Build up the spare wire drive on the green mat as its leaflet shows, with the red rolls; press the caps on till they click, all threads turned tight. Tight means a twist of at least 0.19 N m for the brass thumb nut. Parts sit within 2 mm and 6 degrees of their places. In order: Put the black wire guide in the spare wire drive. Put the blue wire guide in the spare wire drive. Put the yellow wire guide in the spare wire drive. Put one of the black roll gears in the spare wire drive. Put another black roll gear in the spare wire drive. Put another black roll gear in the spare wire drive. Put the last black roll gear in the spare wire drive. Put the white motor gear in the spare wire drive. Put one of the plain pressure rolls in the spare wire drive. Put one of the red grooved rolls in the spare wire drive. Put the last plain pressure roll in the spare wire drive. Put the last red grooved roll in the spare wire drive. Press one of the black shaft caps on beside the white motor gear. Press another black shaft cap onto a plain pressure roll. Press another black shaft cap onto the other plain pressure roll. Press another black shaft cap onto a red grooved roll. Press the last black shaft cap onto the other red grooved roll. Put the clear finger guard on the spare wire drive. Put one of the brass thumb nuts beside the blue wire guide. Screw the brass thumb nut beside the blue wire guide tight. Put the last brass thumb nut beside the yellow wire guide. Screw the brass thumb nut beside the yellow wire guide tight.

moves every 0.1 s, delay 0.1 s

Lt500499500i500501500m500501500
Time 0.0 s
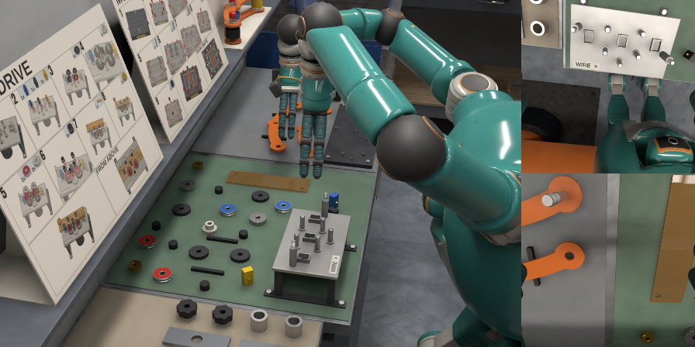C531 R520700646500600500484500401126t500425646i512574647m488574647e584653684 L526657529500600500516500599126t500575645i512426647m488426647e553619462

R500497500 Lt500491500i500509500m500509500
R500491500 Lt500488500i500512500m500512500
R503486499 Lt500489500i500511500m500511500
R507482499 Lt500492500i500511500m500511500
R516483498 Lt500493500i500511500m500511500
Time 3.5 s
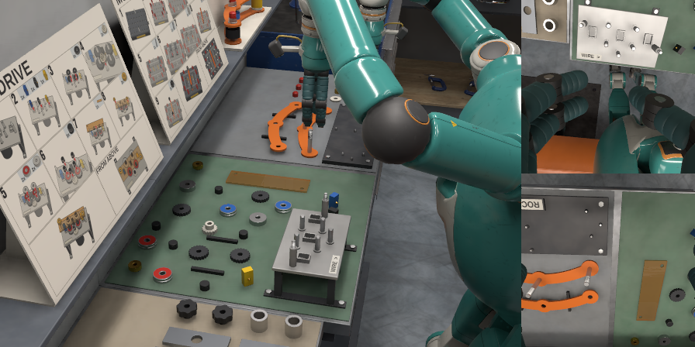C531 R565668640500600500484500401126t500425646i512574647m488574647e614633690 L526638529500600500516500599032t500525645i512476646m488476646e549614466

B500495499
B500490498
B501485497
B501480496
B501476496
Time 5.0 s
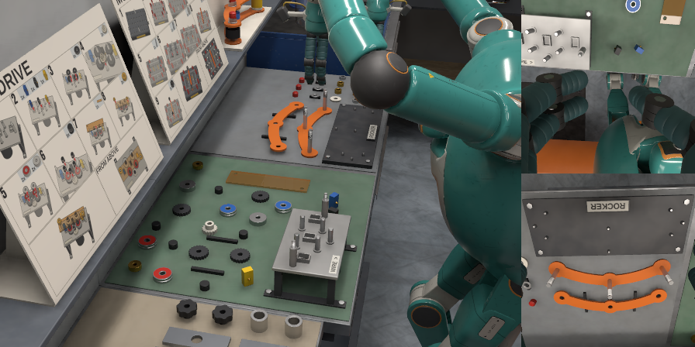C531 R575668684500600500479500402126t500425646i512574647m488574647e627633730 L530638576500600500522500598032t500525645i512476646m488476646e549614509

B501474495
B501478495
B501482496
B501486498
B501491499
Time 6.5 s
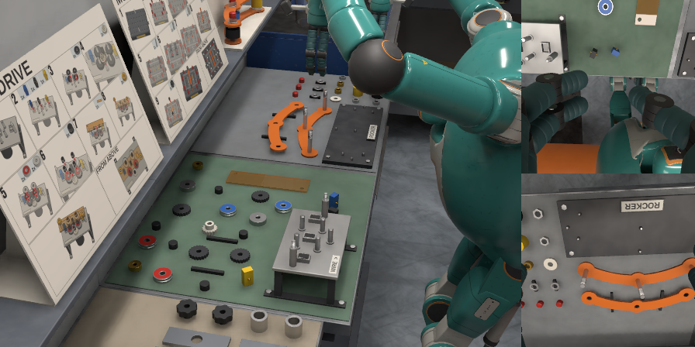C531 R579668699500600500477500403126t500425646i512574647m488574647e632633746 L532642591499600500526501597032t500525645i512476646m488476646e550615526

L501552495498509502500e500518483
L506559493499512501500e501521480
L512561492500514500500e502523479
L518560491500514499500e503523479
L521552490501513499500e505519481
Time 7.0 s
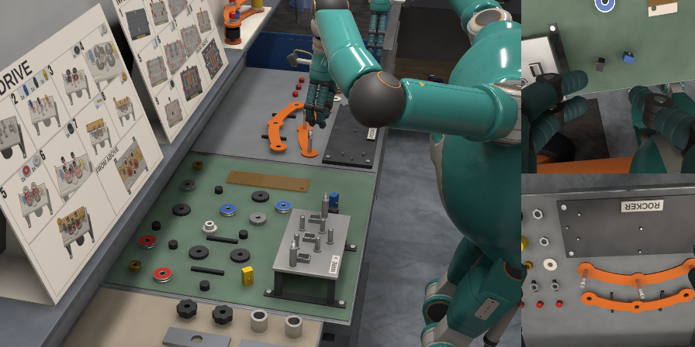C531 R579668699500600500477500403126t500425646i512574647m488574647e632633746 L535673588497600498546503589032t500525645i512476646m488476646e550626517

L521542491501511498500e505515484
L518530494501509498500e504511489
L512516497501505498500
L505506499500502499500
hold
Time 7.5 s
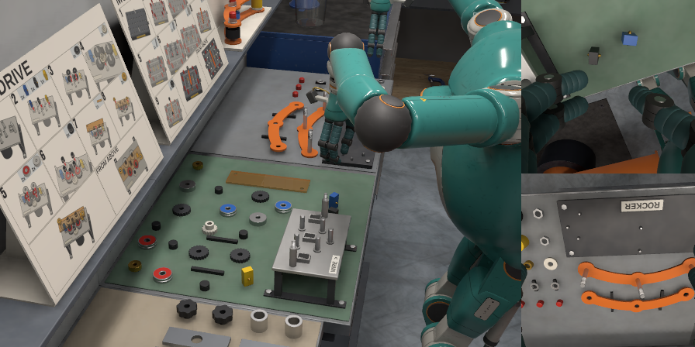C531 R579668699500600500477500403126t500425646i512574647m488574647e633633746 L545690584500600500560500580032t500525645i512476646m488476646e552633509

L499500500
hold
hold
hold
L500496500t500498500i500501500m500501500
L500494499t500492498i500505499m500505499
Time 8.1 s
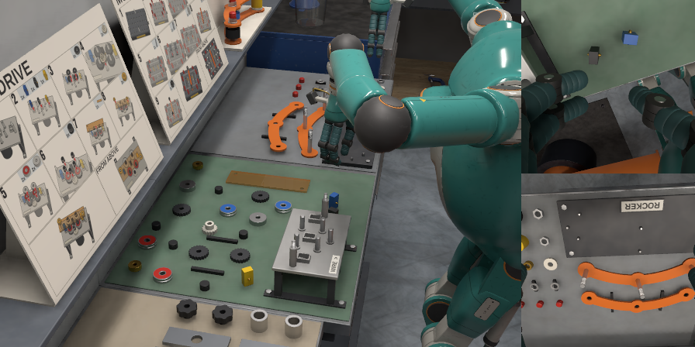C531 R579668699500600500477500403126t500425646i512574647m488574647e632633746 L545690584500600500560500580032t500525645i512476646m488476646e552634510

L499502497t500498500i500501500m500501500
L498515494t500492498i500506499m500506499
L497531491t500501501i500500501m500500501
L496541489t500496500i500503500m500503500
L497545490t500504501i500499501m500499501
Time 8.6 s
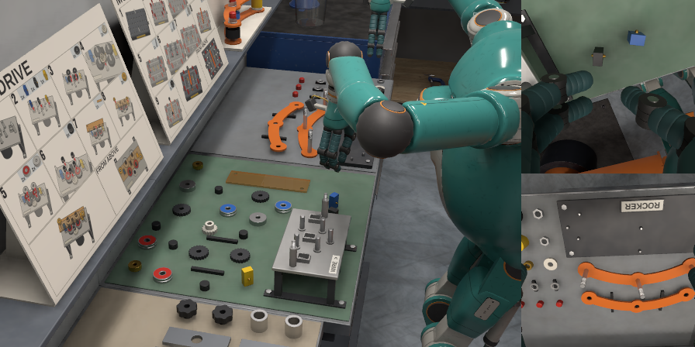C531 R579668699500600500477500403126t500425646i512574647m488574647e632633746 L544696582500600500560500580021t500518644i512481646m488481646e553636507

L498543492t500503501
L499531496e500512498
L499519499i500499500m500499500
L500509500
L500503500501499500500
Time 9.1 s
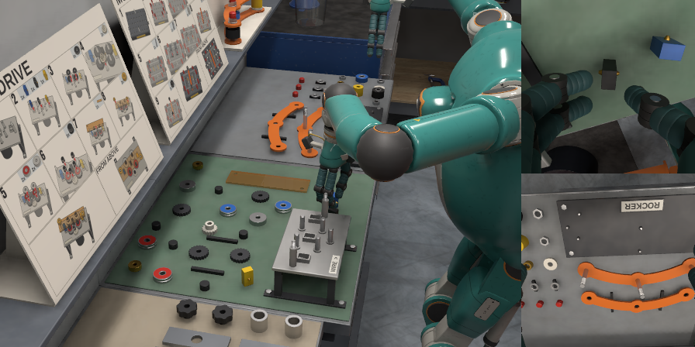C531 R579668699500600500477500403126t500425646i512574647m488574647e632633746 L543715578500600500560500580025t500522646i512480647m488480647e553645505

L500500500
L500499500500500500500
hold
L500500500
L500503500
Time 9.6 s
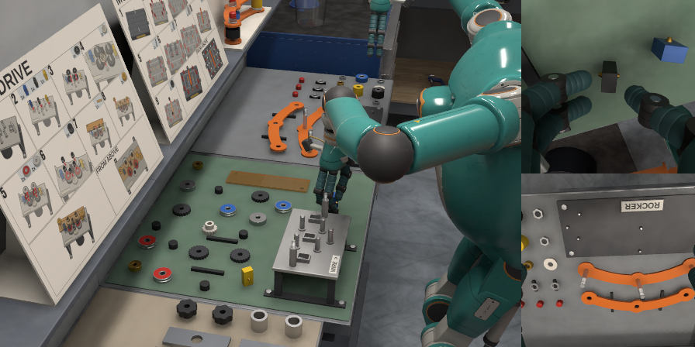C531 R579668699500600500477500403126t500425646i512574647m488574647e632633746 L543715578500600500560500580025t500522646i512479647m488479647e553645505

L501506500500501500500
L501511500500502500500
L501514500500503500500
L500512500
L499508500
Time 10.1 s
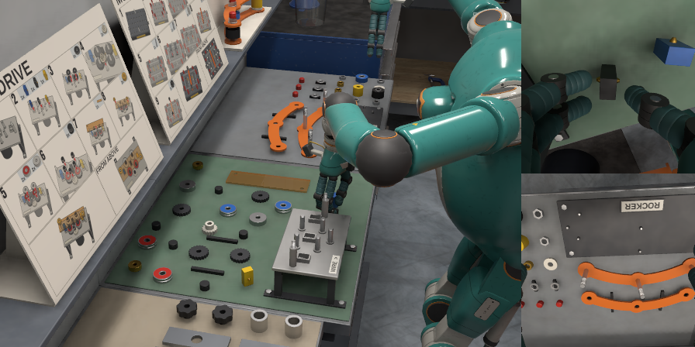C531 R579668699500600500477500403126t500425646i512574647m488574647e632633746 L543720578500600500562499578025t500522646i512479647m488479647e553648505

hold
hold
hold
Lt500495500i500508500m500508500
Li500510500m500510500
Lt500494500i500505500m500505500
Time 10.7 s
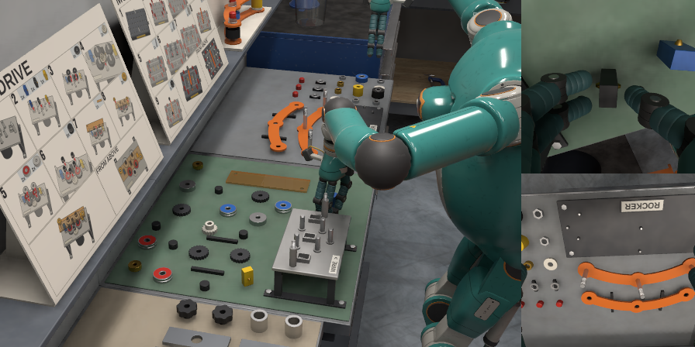C531 R579668699500600500477500403126t500425646i512574647m488574647e632633746 L543722578500600500562500578024t500521646i512481647m488481647e553649505

Lt500494500i500505500m500505500
Lt500495500
Lt500497499i500503499m500503499
Lt500493496i500507497m500507497
Lt500489495i500510496m500509496
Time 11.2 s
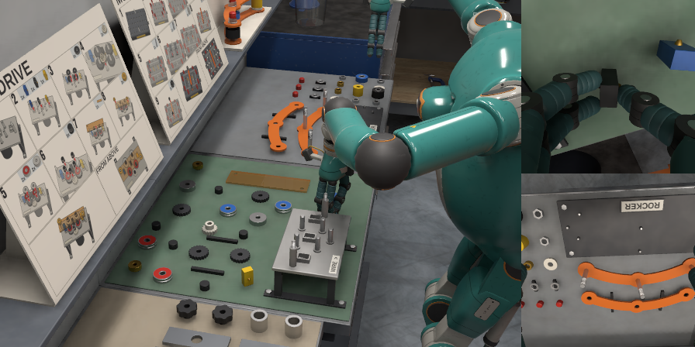C531 R579668699500600500477500403126t500425646i512574647m488574647e632633746 L543722578500600500562500578011t500515646i512487647m488487647e553649505

L500497500i500508496
L501490500t500489495i500509496m500509496
L501478500500499500500
L500464500500496500500
L499455498500494500500
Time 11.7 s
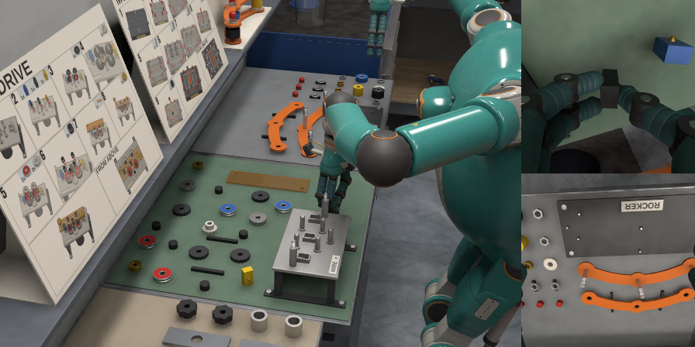C531 R579668699500600500477500403126t500425646i512574647m488574647e632633746 L543717578500600500562500579009t500514645i512488646m488488646e553646505

L498451493500493500500e510473493
L495454483500492500500e516475488
L490459472500491500500e523479481
L486467461500490499500e529483476
L482473452500489499500
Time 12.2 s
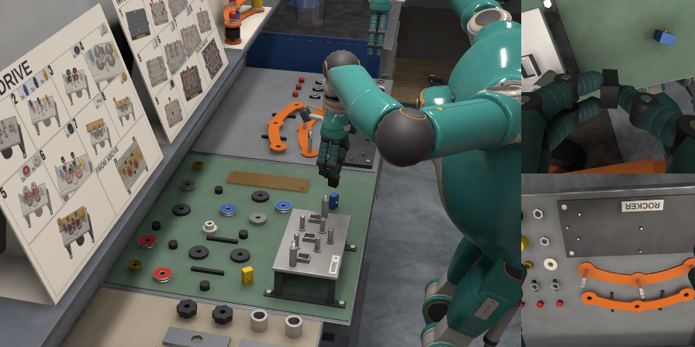C531 R579668699500600500477500403126t500425646i512574647m488574647e632633746 L540692571499600501550500587009t500514645i512488646m488488646e561634498

L480480447500488500500
L479489446500489500500
L481499451499491500500
L485509461499493500500
L490519474499494500500
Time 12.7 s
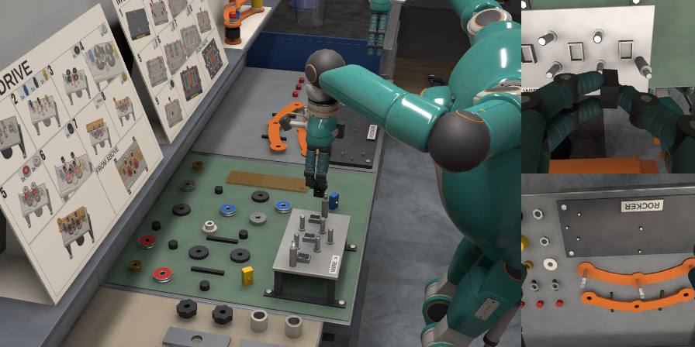C531 R579668699500600500477500403126t500425646i512574647m488574647e632633746 L530684544500600501531499595009t500514645i512488646m488488646e578629486

L494529486500495500500
L497530495500496500500
L499523499
L500513500499499501500
hold
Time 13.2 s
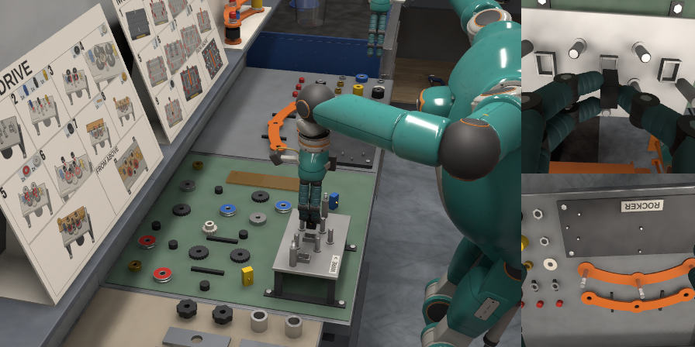C531 R579668699500600500477500403126t500425646i512574647m488574647e632633746 L527697536501600501523499597009t500514645i512488646m488488646e581632484

L500501500
hold
hold
L499501501
L498503501499501499500
L498504501499502499500
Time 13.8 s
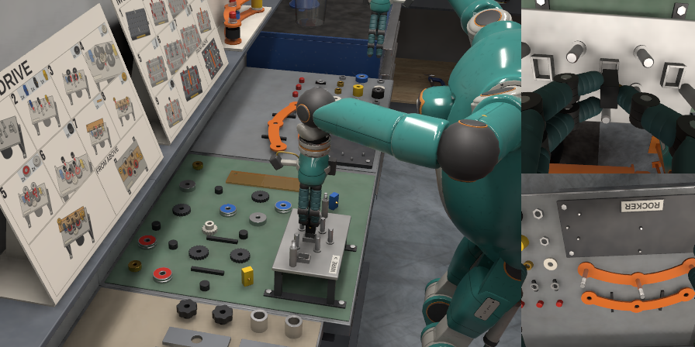C531 R579668699500600500477500403126t500425646i512574647m488574647e632633746 L526698536500600500523500597009t500514645i512488646m488488646e581632484

L498505500
L499505500
L500505500
L500506500
L500506500
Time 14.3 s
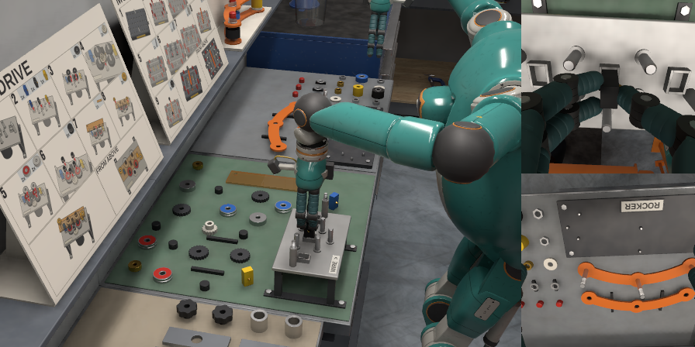C531 R579668699500600500477500403126t500425646i512574647m488574647e632633746 L526701536501600499524501597009t500514645i512488646m488488646e579633485

L500505501
hold
hold
L500500500t500490496i500508497m500508497
Lt500496499i500504499m500504499
Lt500501500i500499500m500499500
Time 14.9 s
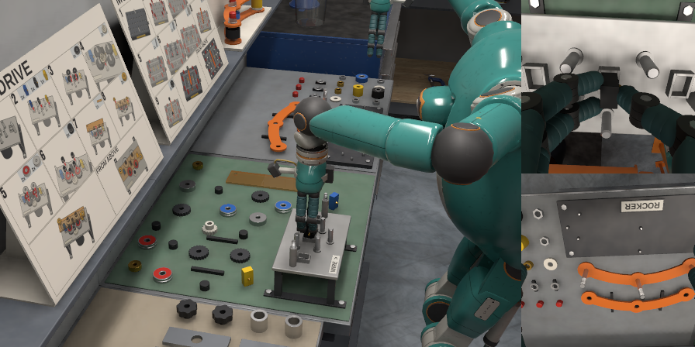C531 R579668699500600500477500403126t500425646i512574647m488574647e632633746 L526703536501600499524501597009t500514645i512488646m488488646e579634485

Lt500502500i500498500m500498500
Lt500503500i500497500m500497500
hold
hold
Li500498500m500498500
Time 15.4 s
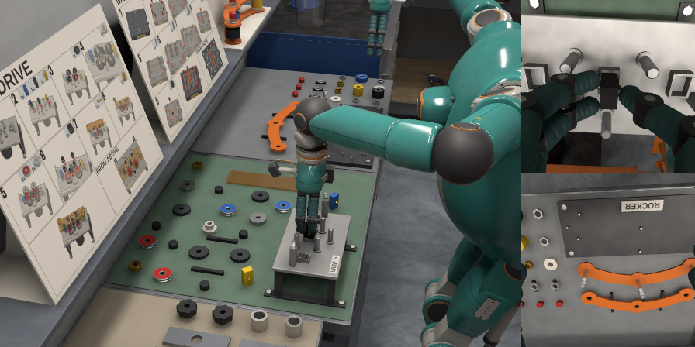C531 R579668699500600500477500403126t500425646i512574647m488574647e632633746 L526703536501600499524501597015t500518645i512485646m488485646e579634485

Li500498500
L500495500m500498500
L500488500
L500477500500501500500
L500467500500502500500
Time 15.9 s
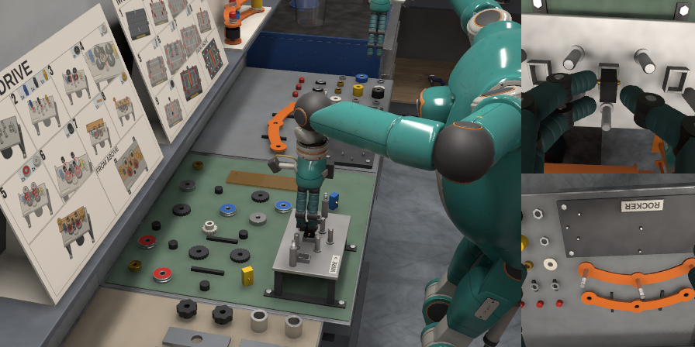C531 R579668699500600500477500403126t500425646i512574647m488574647e632633746 L526699536501600499525501597018t500518645i512483647m488483646e579633485

L503466507500503500500
L506472516500504500500e495494506
L510481530500505500500e485495510
L514490544500507499500e477498515
L516503552500509499500
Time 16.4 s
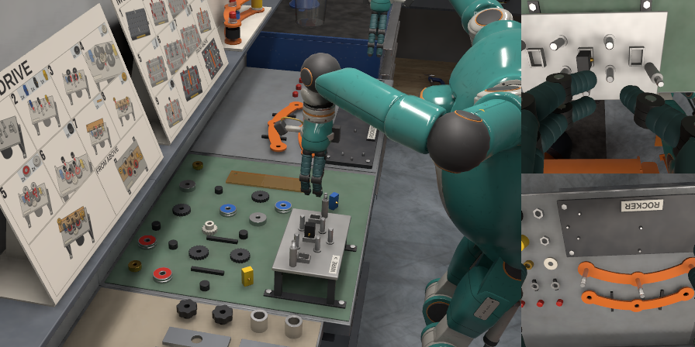C531 R579668699500600500477500403126t500425646i512574647m488574647e633632746 L529685546500600499532501595018t500518645i512483647m488483646e577629487

L517510556500510500500
L517521555501510500500
L516530552501510500500
L515537548501510500500
L514541544501510500500
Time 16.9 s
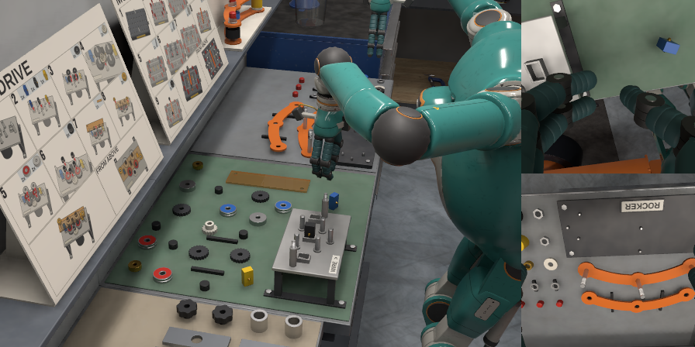C531 R579668699500600500477500403126t500425646i512574647m488574647e632633746 L539695575500600499549501587018t500518645i512483647m488483646e558635501

L513540539501508500500e475521533
L511536534501506501500
L507527523501504501500
L504520512
L501510505501501500500
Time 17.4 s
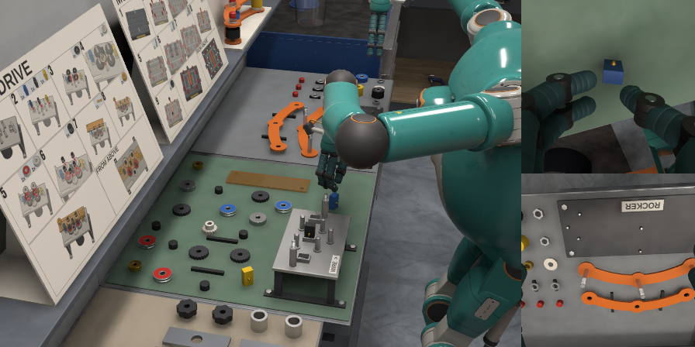C531 R579668699500600500477500403126t500425646i512574647m488574647e632633746 L545714593500600500560500580018t500518645i512483647m488483646e545646518

L501504501
hold
hold
Lt500502500i500498500m500498500
Lt500506500i500494500m500494500
hold
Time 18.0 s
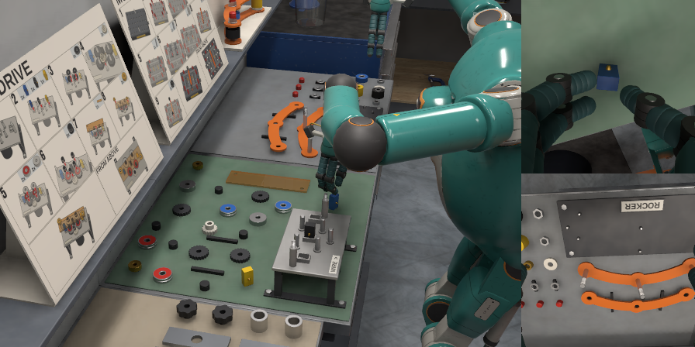C531 R579668699500600500477500403126t500425646i512574647m488574647e632633746 L545715594500600501560499580019t500518645i512483647m488483646e545648519

hold
hold
L500502500500501500500
L500505500500502500500
L501510500500503500500
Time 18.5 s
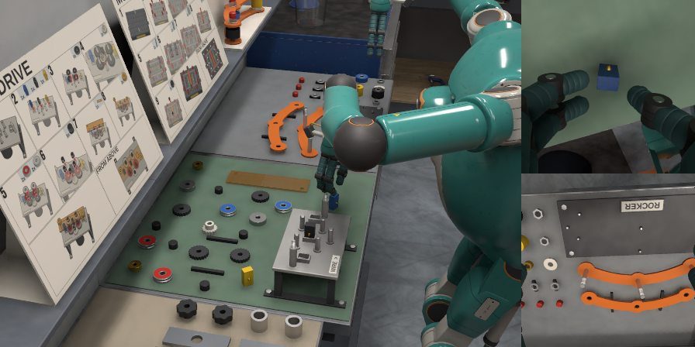C531 R579668699500600500477500403126t500425646i512574647m488574647e632633746 L545716594500600501561499580030t500524645i512477647m488477646e545648518

L501514500500504500500
L501513500500504500500
L500509499
L500505499
L500502500
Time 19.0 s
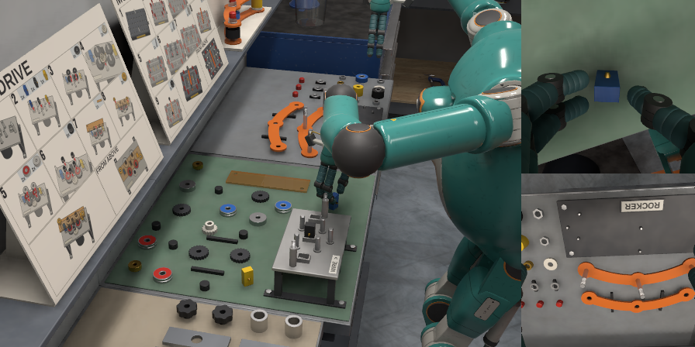C531 R579668699500600500477500403126t500425646i512574647m488574647e632633746 L545721594500600501565499576030t500524645i512477647m488477646e545652519

hold
hold
Lt500498500i500502500m500501500
Lt500490500i500510500m500510500
Lt500497500i500502500m500502500
Li500501500m500501500
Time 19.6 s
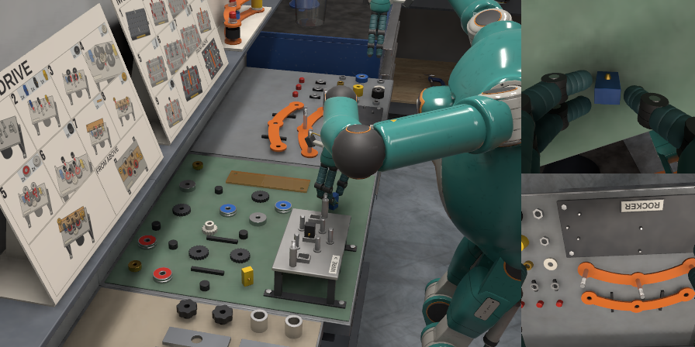C531 R579668699500600500477500403126t500425646i512574647m488574647e632633746 L545722594500600501565499576021t500519646i512482647m488481647e545652519

Lt500496500i500505500m500505500
Lt500495500i500505500m500505500
Li500505500m500505500
Lt500498499i500502499m500501499
Lt500494497i500505498m500504498
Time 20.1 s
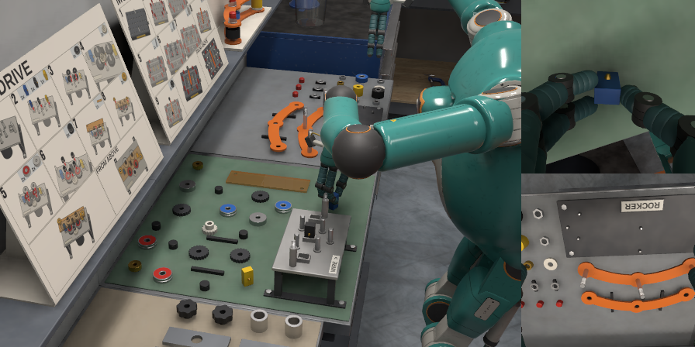C531 R579668699500600500477500403126t500425646i512574647m488574647e632633746 L545722594500600501565499576016t500517646i512484647m488484647e545652519

Lt500490495i500508496m500507497
Lt500489495i500509496m500508497
L500496500
L500489500500499500500t500489496i500510496m500508497
L500477500500495500500
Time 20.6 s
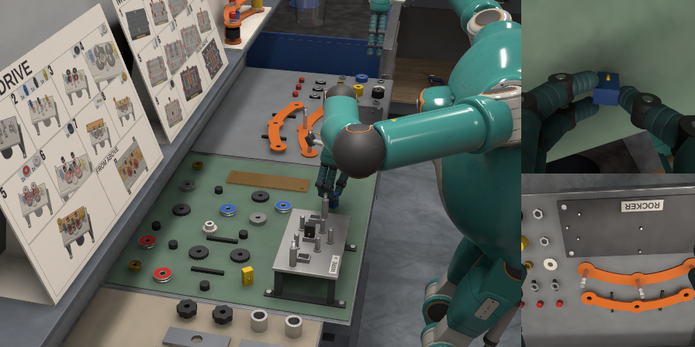C531 R579668699500600500477500403126t500425646i512574647m488574647e632633746 L545721594500600501565499576013t500515644i512485646m488485646e545652519

L500465500500490500500
L500456499500484500500
L500451497500480500500e505470497
L497455489499477500500e509471490
L494462479500476499500e515477481
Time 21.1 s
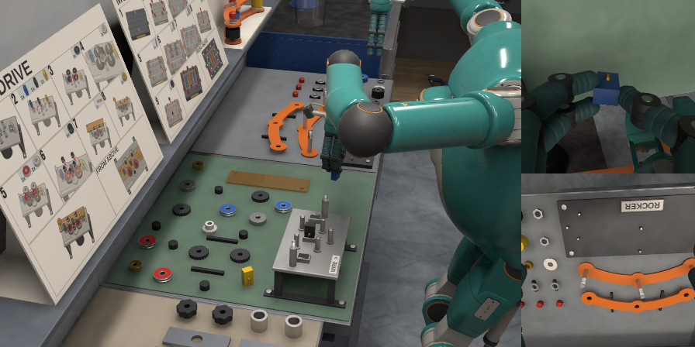C531 R579668699500600500477500403126t500425646i512574647m488574647e632633746 L545699592499600501542499591013t500515645i512485646m488486646e546640517

L490471467500473499500
L487478456500469500500
L485483451500467500500
L485489450500466499500
L485494450499466499500i500511496m500506498
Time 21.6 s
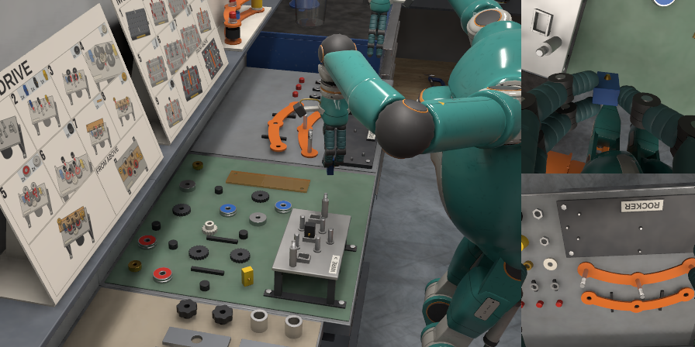C531 R579668699500600500477500403126t500425646i512574647m488574647e632633746 L538686571500600501486499599012t500515645i512484646m488487645e559631501

L484496450499466500500
L484498449499465500500
L484500448500465500500
L483501446500467500500
L483503446499468500500
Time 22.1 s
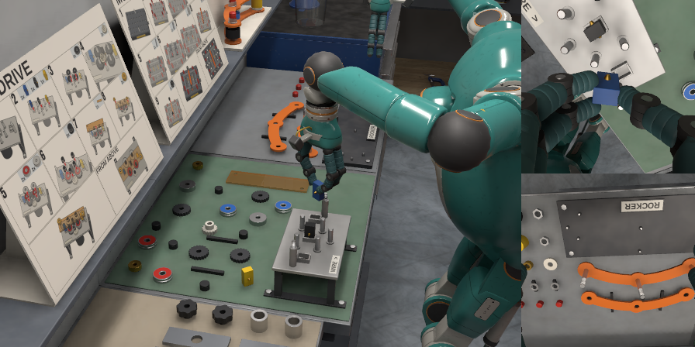C531 R579668699500600500477500403126t500425646i512574647m488574647e632633746 L529684542500600501428499569012t500515645i512484646m488487645e577629487

L485507451499473500500
L487511459499478500500
L491518472499483500500
L495526485500487501500
L498525493500491501500
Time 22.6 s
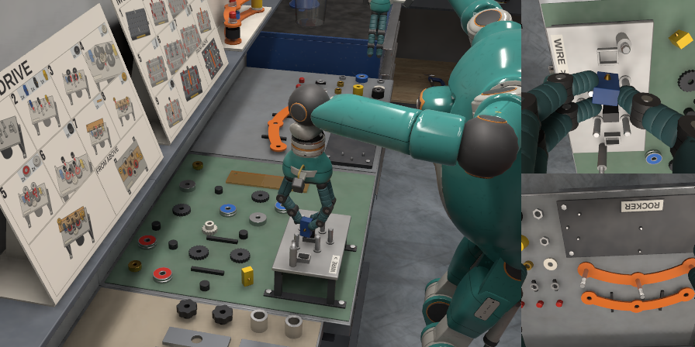C531 R579668699500600500477500403126t500425646i512574647m488574647e632633746 L522691521501600501405500531012t500515645i512484646m488488645e586629482

L499518498499494500500
L499510500499497500500
L500504501
hold
hold
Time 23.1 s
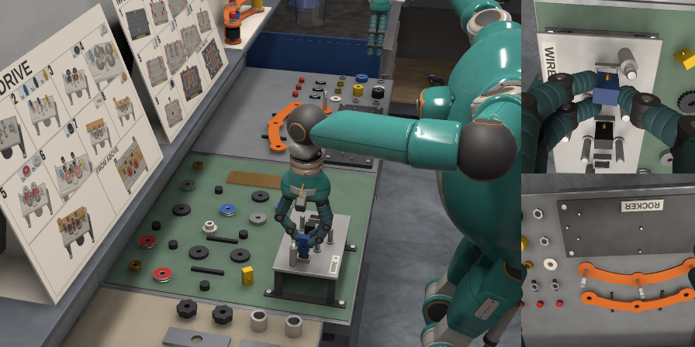C531 R579668699500600500477500403126t500425646i512574647m488574647e632633746 L522698520500600500403500524012t500515645i512484646m488488645e586630482

L500500500i500512496m500504499
L500501500500497500500
L500503500499493499500
L499505501498494499500
L499506501499497499500
L500506500
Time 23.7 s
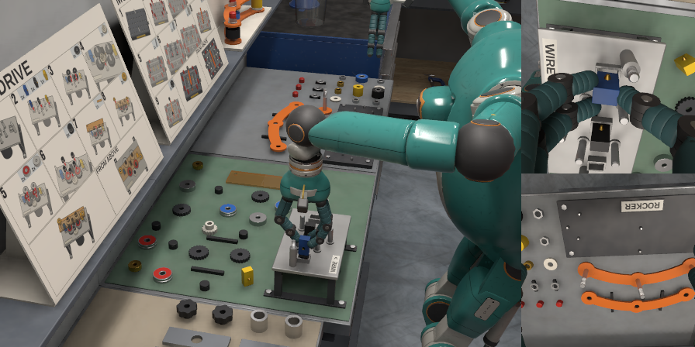C531 R579668699500600500477500403126t500425646i512574647m488574647e632633746 L522699520501600499401501517012t500514645i512484646m488487646e585631482

L500505499
L500505500
L500505500
L500504500
hold
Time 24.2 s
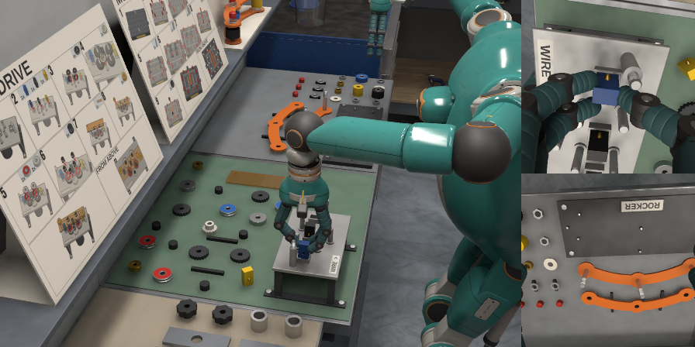C531 R579668699500600500477500403126t500425646i512574647m488574647e632633746 L522702520502600499401502516012t500514645i512484647m488487646e584632482

hold
Lt500491496m500504499
Lt500496498i500505498m500502499
Lt500501500i500499500m500499500
Lt500502500i500498500m500498500
Lt500503500i500497500m500497500
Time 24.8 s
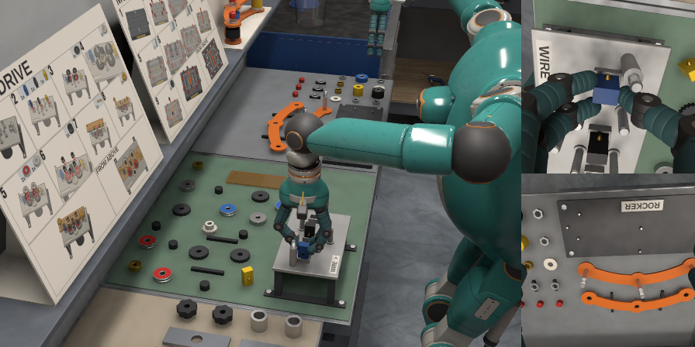C531 R579668699500600500477500403126t500425646i512574647m488574647e632633746 L522703520502600499401502516013t500516645i512484647m488487646e584632482

Lt500503500i500497500m500496500
Li500497500m500496500
Lt500502500i500498500m500496500
Lt500502501m500497501
L500495500m500497501
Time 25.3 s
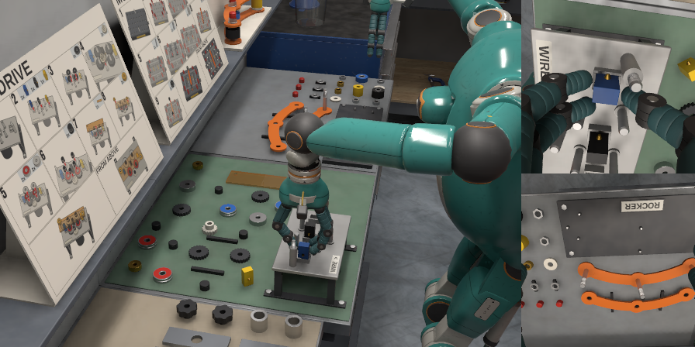C531 R579668699500600500477500403126t500425646i512574647m488574647e632633746 L522703520502600499401502516021t500519645i512479647m488482646e584632482

L500488500t500502501
L499480500500503500500t500501500
L498474500500508500500
L489476502500513500500e494495505
L479485505501517500500
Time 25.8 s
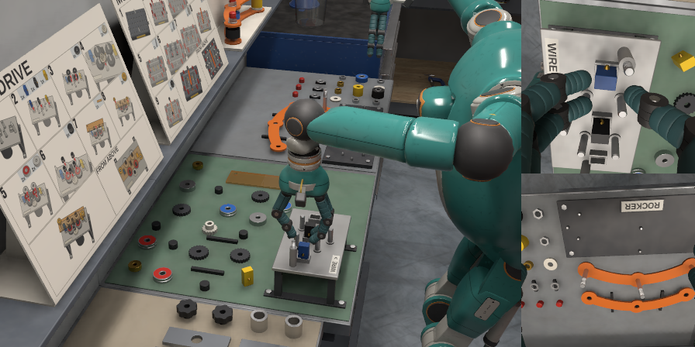C531 R579668699500600500477500403126t500425646i512574647m488574647e632633746 L521695520501600499402502522025t500521646i512479647m488480647e585630482

L469499507501522500500
L465512507500527500500
L465524507501532501500
L467533506501535501500
L473538505501532501500
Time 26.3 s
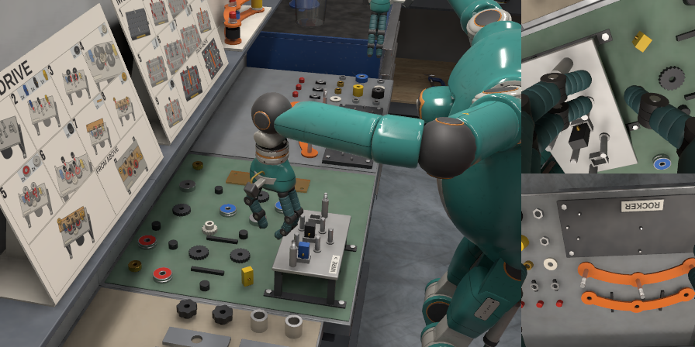C531 R579668699500600500477500403126t500425646i512574647m488574647e632633746 L505696523501600500422501563025t500522646i512479647m488480647e572634489

L479540504501528501500
L488533502500520501500
L496522501500512501500
L499512500
hold
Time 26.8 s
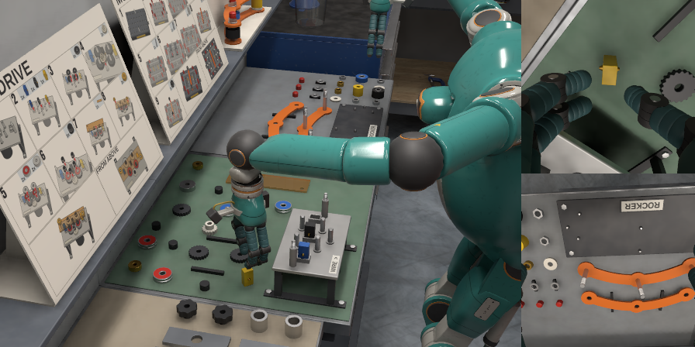C531 R579668699500600500477500403126t500425646i512574647m488574647e632633746 L496714525500600500458500591025t500522646i512479647m488480647e563643494

L500501500500500500500
hold
hold
L500502500
L499504500
L498509500
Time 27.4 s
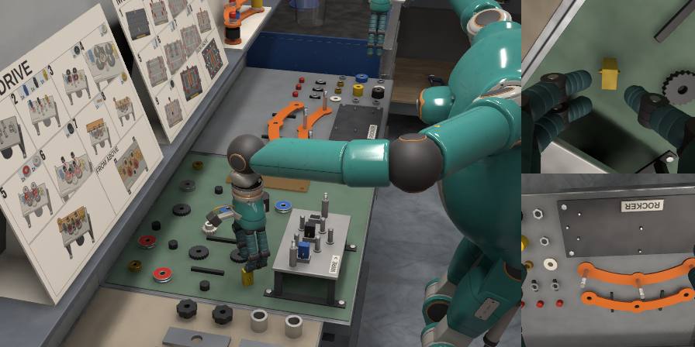C531 R579668699500600500477500403126t500425646i512574647m488574647e632633746 L496716525500600500458500591025t500522646i512479647m488480647e563643494

L498513499
L499513499
L499509500
L500505501
hold
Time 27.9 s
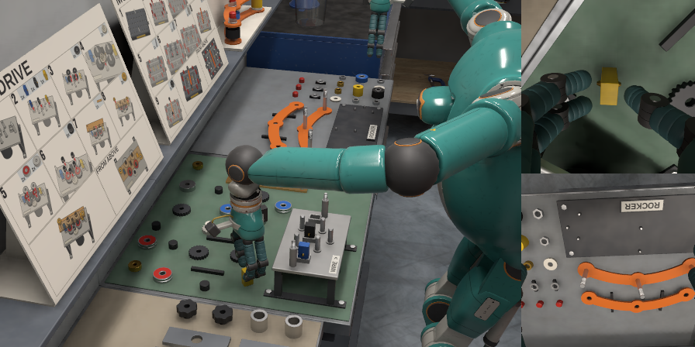C531 R579668699500600500477500403126t500425646i512574647m488574647e632633746 L495721525500600500458500591025t500522646i512479647m488480647e562646495

hold
hold
Lt500495500i500506500m500506500
Li500511500m500510500
Lt500495500i500505500m500505500
Lt500495500i500506500m500505500
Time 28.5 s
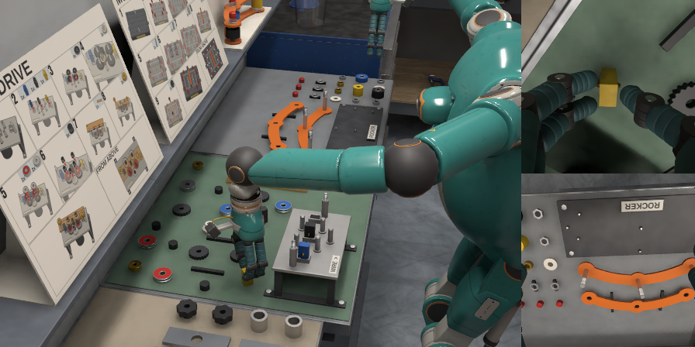C531 R579668699500600500477500403126t500425646i512574647m488574647e632633746 L495722525500600500458500591015t500517646i512485647m488486647e562646495

Lt500495500m500503500
Lt500497499i500503499m500503499
Lt500493497i500506497m500506497
Lt500489495i500510496m500509496
L500498500t500489495i500509496
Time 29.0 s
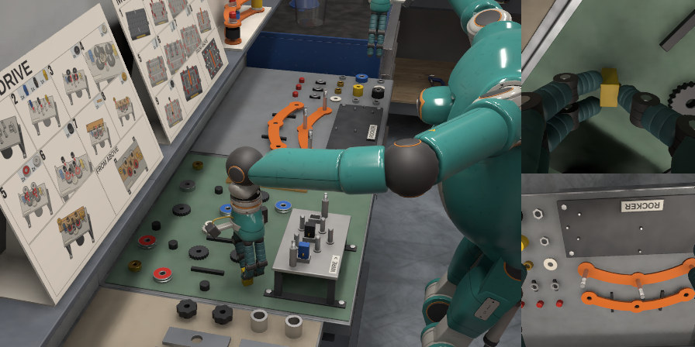C531 R579668699500600500477500403126t500425646i512574647m488574647e632633746 L495722525500600500458500591010t500515646i512488647m488488646e562646495

L500493500i500509496m500509496
L502486501500501500500t500489495
L507478506500504500500
L514470511500508500500
L522463516500513500500
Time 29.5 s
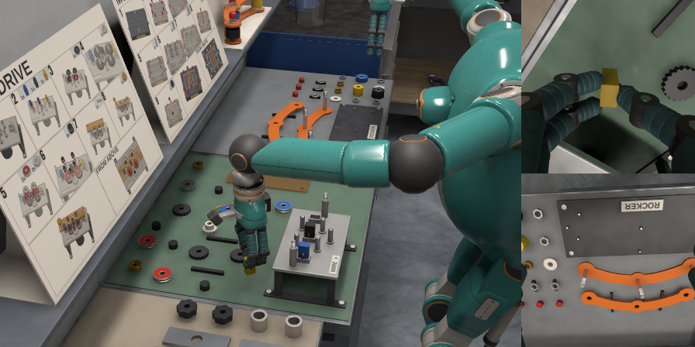C531 R579668699500600500477500403126t500425646i512574647m488574647e632633746 L497714527500600500462500593009t500514645i512488646m488488646e563643494

L527460521500516500500
L531460524500519500500
L534464526500521500500e511482496
L536473528500521499500
L537483529500519499500
